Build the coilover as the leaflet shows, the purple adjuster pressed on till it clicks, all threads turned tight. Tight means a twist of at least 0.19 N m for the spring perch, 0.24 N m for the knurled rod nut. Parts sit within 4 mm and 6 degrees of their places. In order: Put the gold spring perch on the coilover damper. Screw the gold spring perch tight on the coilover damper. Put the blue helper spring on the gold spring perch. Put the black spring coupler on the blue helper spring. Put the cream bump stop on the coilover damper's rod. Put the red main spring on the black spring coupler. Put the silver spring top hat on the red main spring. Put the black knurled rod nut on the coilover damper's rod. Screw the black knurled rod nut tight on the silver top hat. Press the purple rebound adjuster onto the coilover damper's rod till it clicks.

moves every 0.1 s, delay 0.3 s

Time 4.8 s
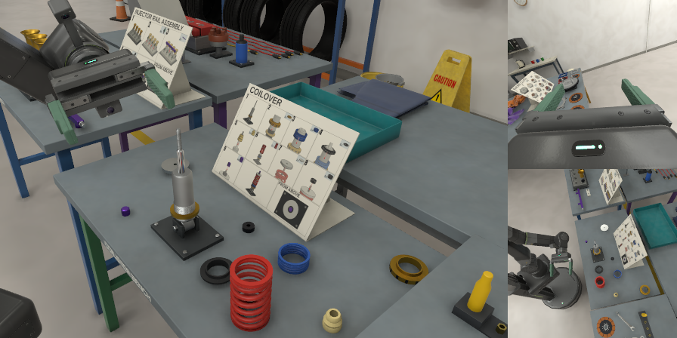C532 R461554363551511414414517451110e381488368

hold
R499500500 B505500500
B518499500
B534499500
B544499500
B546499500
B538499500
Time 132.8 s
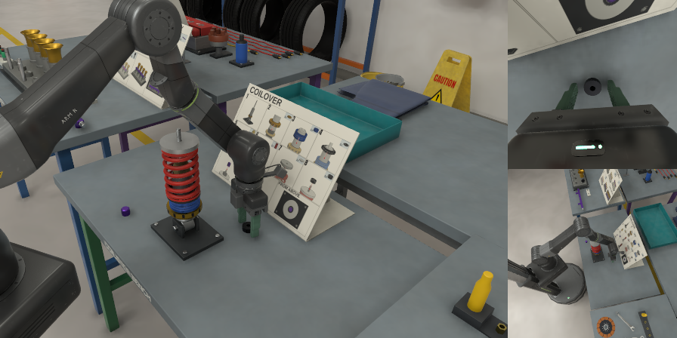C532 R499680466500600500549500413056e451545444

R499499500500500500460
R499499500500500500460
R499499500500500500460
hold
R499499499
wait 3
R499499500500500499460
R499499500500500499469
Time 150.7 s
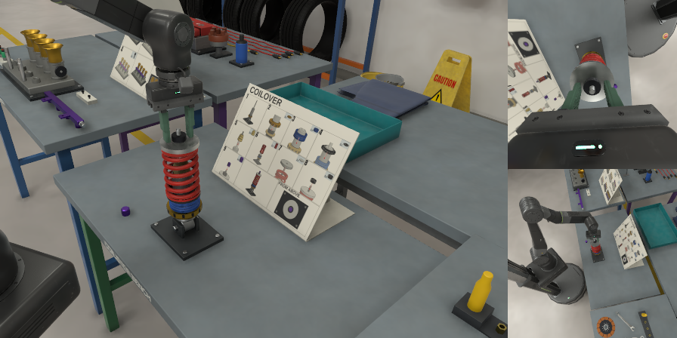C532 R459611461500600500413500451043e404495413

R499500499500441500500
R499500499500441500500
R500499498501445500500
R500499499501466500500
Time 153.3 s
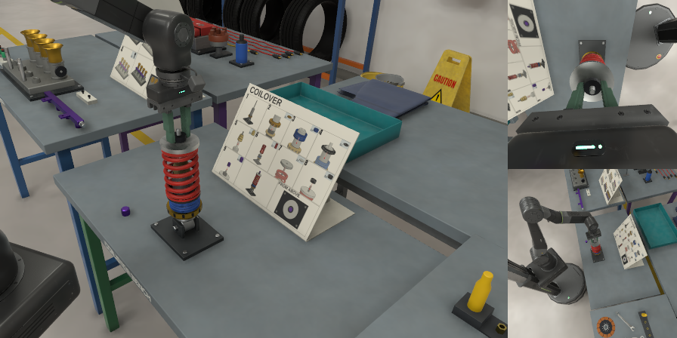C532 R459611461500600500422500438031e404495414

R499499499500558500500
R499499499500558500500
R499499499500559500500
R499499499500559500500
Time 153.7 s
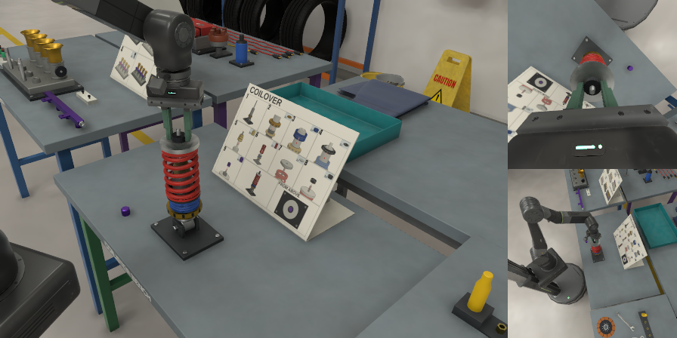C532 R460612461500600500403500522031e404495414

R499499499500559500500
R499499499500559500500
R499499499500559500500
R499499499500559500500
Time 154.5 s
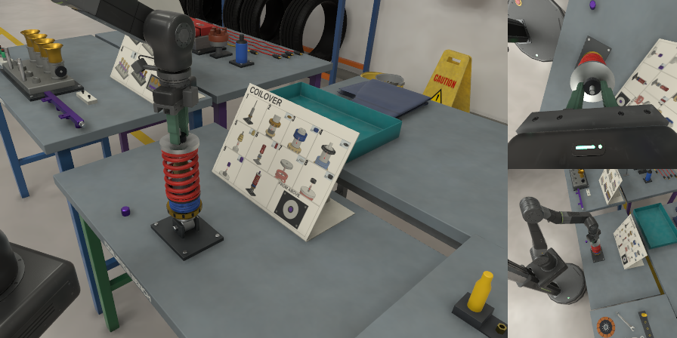C532 R460612460500600500544500590031e404495413

R498499500500559500500
R499499500500559500500
R499499500500554500500
R499499500500534500500
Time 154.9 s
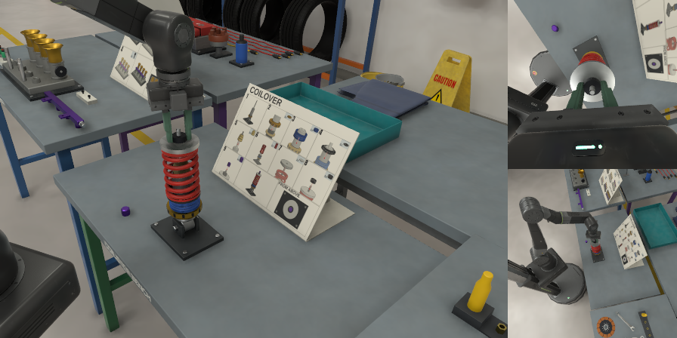C532 R460612460500600500598500522031e404495413

hold
hold
hold
R499499500500500500515
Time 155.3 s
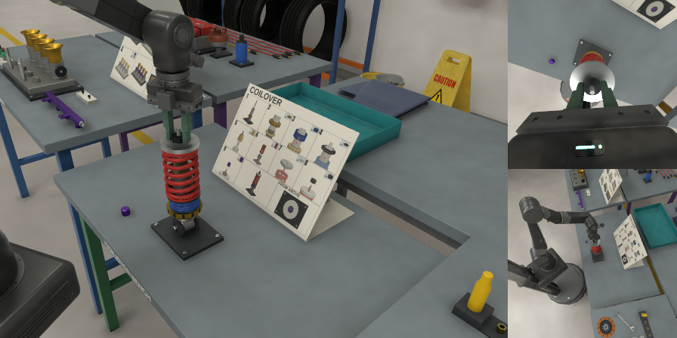C532 R459612460500600500591500460031e404495413

R499499500500500500512
hold
hold
R499499499500487500500
R500499499500463500500
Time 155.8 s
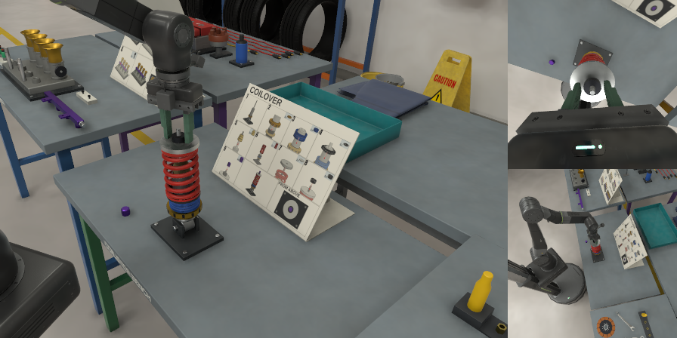C532 R459612460500600500591500459046e404495413

R500500499500447500500
R500500499500442500500
R499499499500441500500
R499499500500441500500
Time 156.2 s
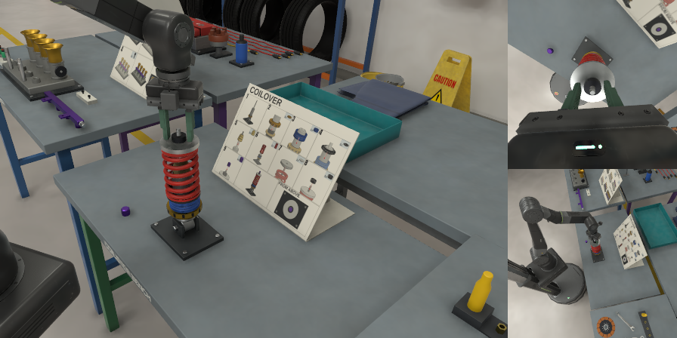C532 R459611460500600500600500495043e404495413

R499500500500441500500
R500500500500441500500
R500499499500441500500
R499499500500441500500
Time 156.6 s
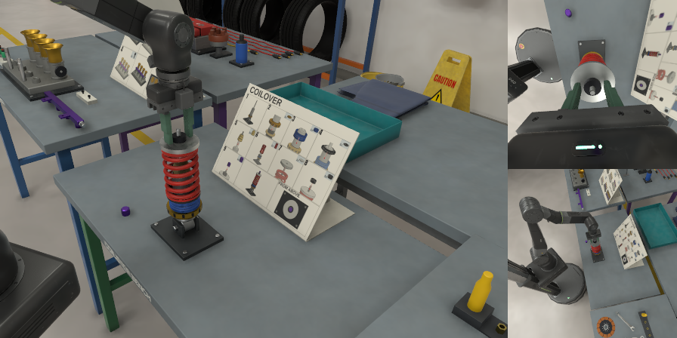C532 R459612460500600500566500575043e404495413

R499499500500441500500
R499500500500441500500
R499500499500442500500
R499499499500442500500
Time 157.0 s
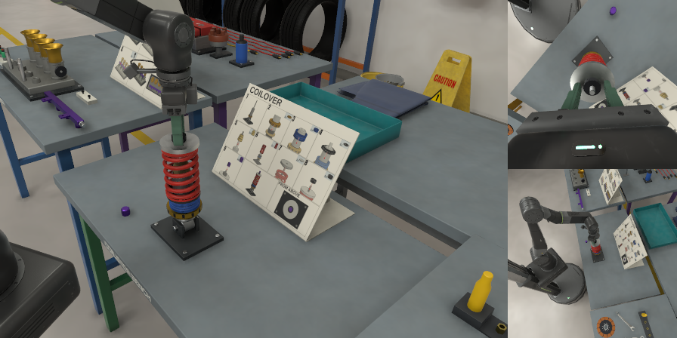C532 R460612461500600500482500598043e404495413

R499499500500441500500
R499499500500441500500
R499500499500441499500
R499499499500441499500
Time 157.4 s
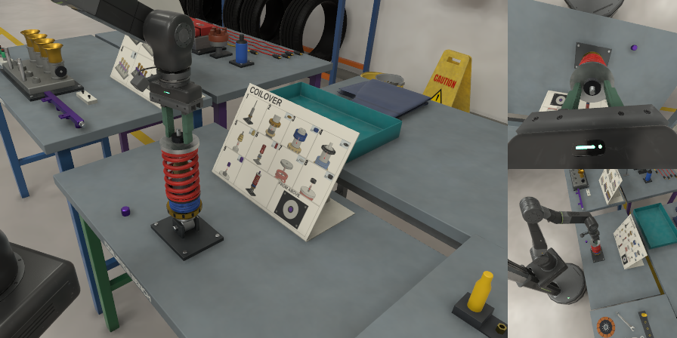C532 R460612461500600500418500557043e404495414

R498499499500441500500
R499499499500442500500
R499500499500442500500
R499500499500441500500
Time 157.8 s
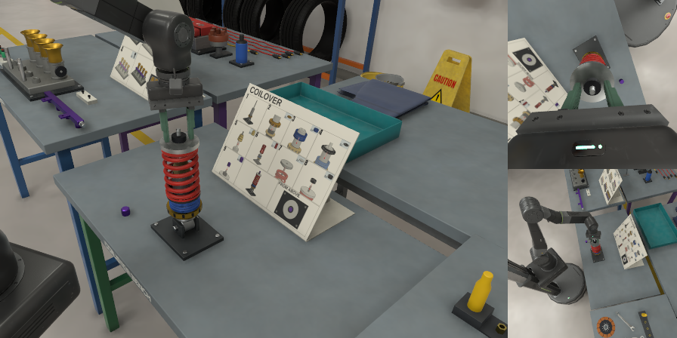C532 R459612461500600500408500460043e404495414

R499499499500441500500
R499499499500441499500
R499499499500441499500
R500499499500441500500
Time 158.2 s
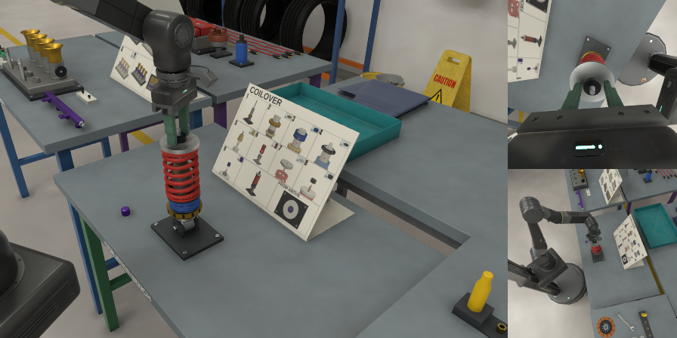C532 R459612460500600500463500407043e404495414

R500499499500455500500
R500500499500479500500
hold
hold
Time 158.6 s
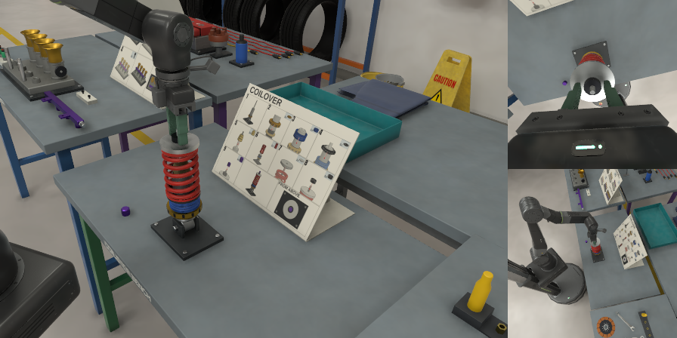C532 R459612460500600500550500413043e404495413

hold
R499499499501500500472
hold
R499499500500500500500
hold
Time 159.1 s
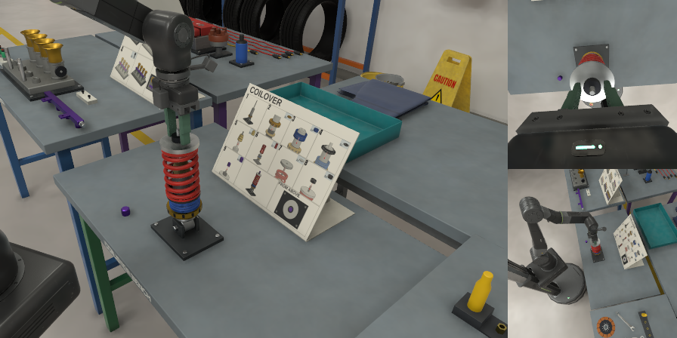C532 R459612460500600500565500424043e404495413

hold
hold
R499500500500513500500
R499500500500537500500
R499500500500554500500
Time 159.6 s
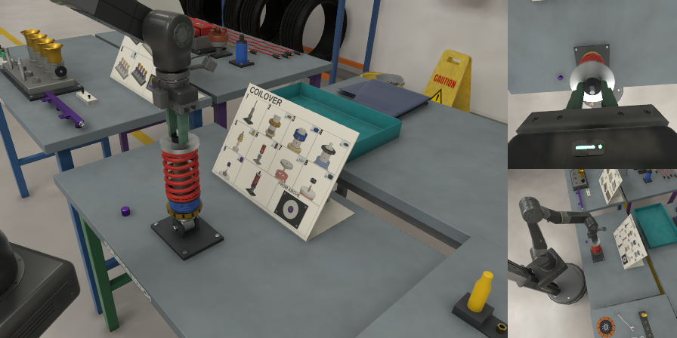C532 R459612460500600500565500424031e404495413

R499500500500558500500
R499500500500559500500
R499500500500559500500
R499500500500559500500
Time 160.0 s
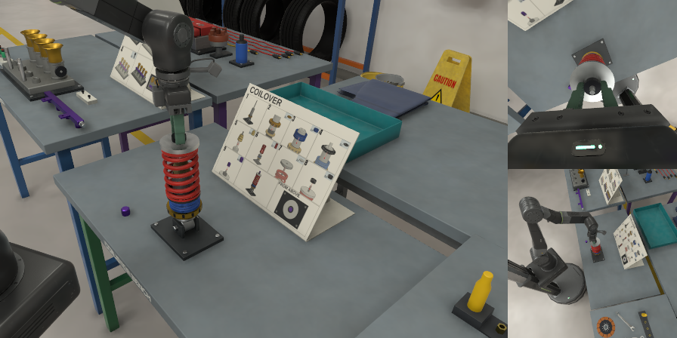C532 R459612460500600500533500406031e404495413

R500500500500559500500
R500500500500559500500
R500500500500559500500
R499500499500559500500
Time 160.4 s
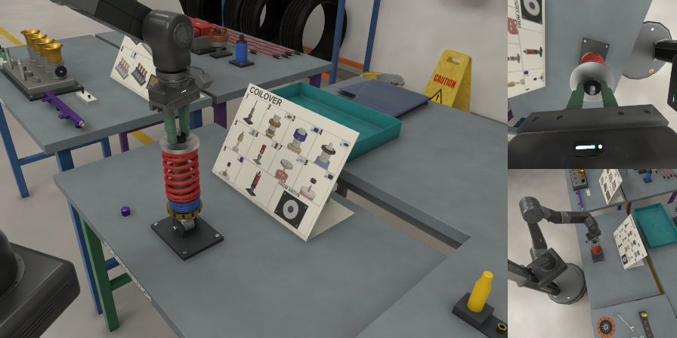C532 R459612461500600500438500422031e404495414

R499500499500558500500
R499500499500558500500
R499500499500559500500
R499500499501559500500
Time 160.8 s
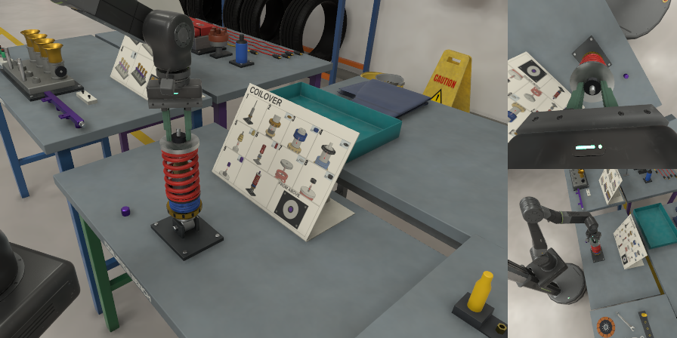C532 R459612461500600500400500500031e404495414

R499500499501559500500
R499500499500559500500
R499500499500559500500
R499500499500559500500
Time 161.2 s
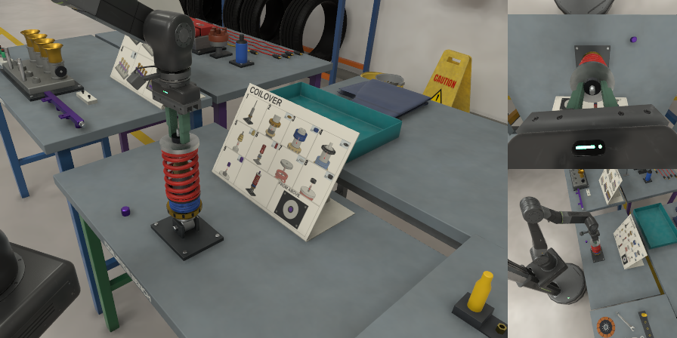C532 R460612461500600500437500578031e404495414

R499500499500559500500
R499500499501559500500
R499500499501559500500
R499500499500559500500
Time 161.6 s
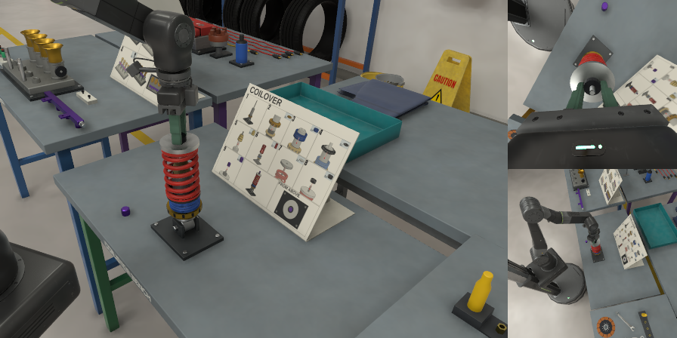C532 R460612460500600500522500597031e404495414

R499500499500559500500
R499500500500559500500
R499500500500559500500
R499500500500545500500
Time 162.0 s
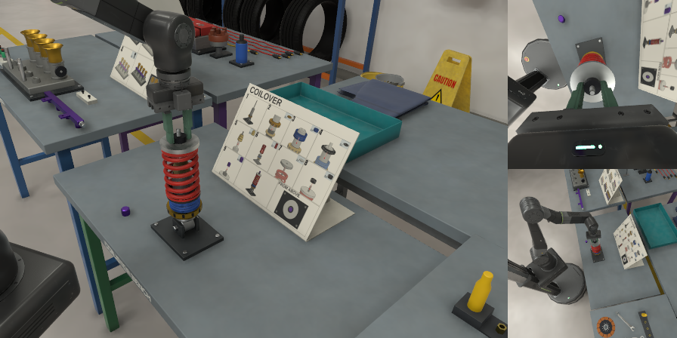C532 R460612460500600500590500543031e404495414

R499500500500521500500
hold
hold
R499500500500500500515
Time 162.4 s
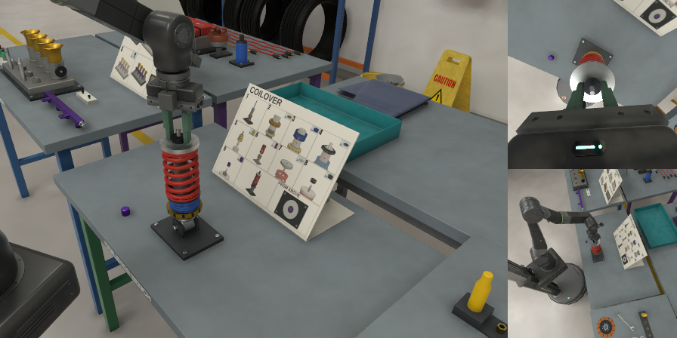C532 R459612460500600500593500464031e404495414

R499500500500500500512
hold
hold
hold
hold
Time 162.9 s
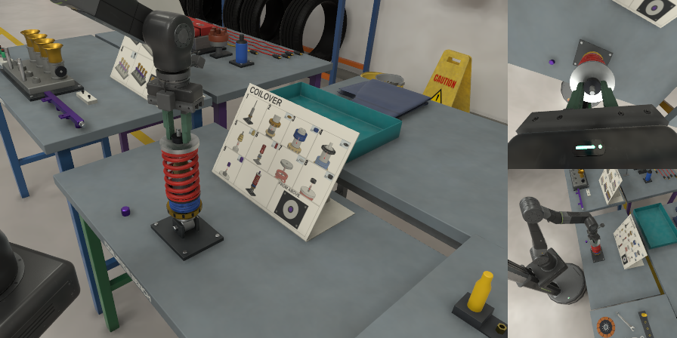C532 R459612460500600500591500459031e404495414

R500499499500496500500
R500499499500476500500
R499499499500454500500
R499499499500444500500
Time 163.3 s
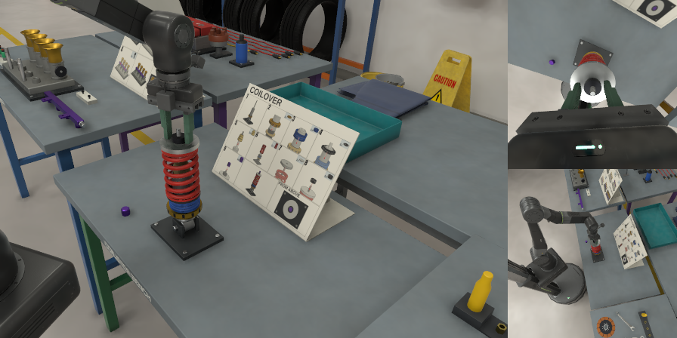C532 R459612460500600500592500460043e404495414

R500499499501442500500
R500500499501442500500
R499500500500443500500
R499499500500443500500
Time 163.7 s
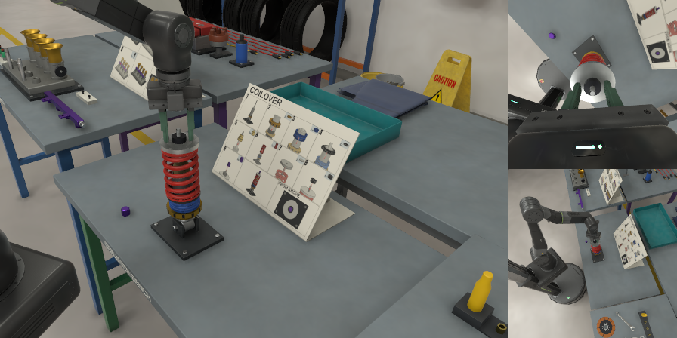C532 R459612460500600500596500527043e404495414

R500499500500442500500
R500499499500442499500
R499500500500442499500
R499500500500442500500
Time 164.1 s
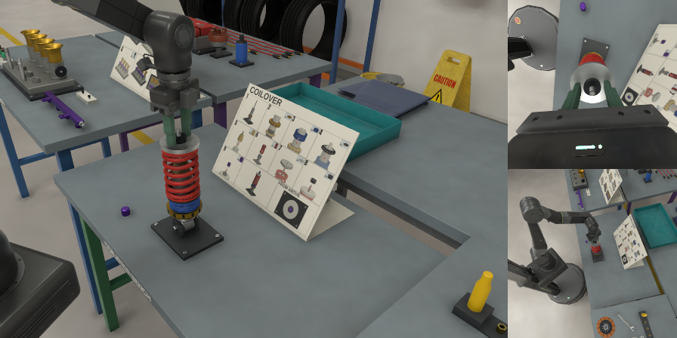C532 R460612460500600500540500592043e405495414

R499499500500443500500
R499499499500443500500
R499499499500442500500
R499500500500442500500
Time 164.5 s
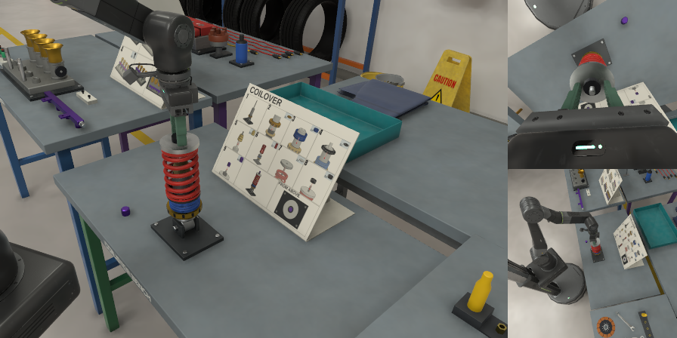C532 R460612461500600500455500589043e405495414

R499500500500443500500
R499499499500443499500
R499499499500442499500
R498499499500442500500
